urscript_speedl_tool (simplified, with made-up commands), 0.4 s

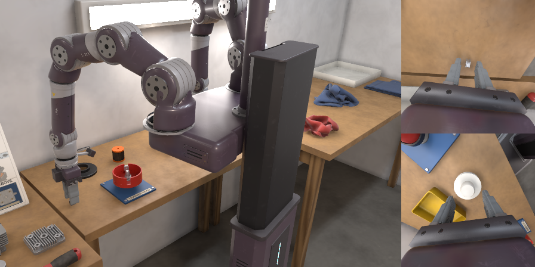R 10 661 1383, 0 100 -1, 24 -1 -97, 64. L -396 728 1026, 1 100 -1, 63 -1 -78, 34. Base. Camera 1558, 2 43 90, 100 -4 0

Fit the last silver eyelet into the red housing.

right: speedl(in_tool([0.000, 0.000, 0.000, 0.00, 0.00, 0.00]), a=5)
right: rq_move(81)
left: speedl(in_tool([0.001, 0.000, 0.031, 0.00, 0.00, 0.00]), a=5)
left: rq_move(163)
set_base([0.000, 0.000, 0.000])
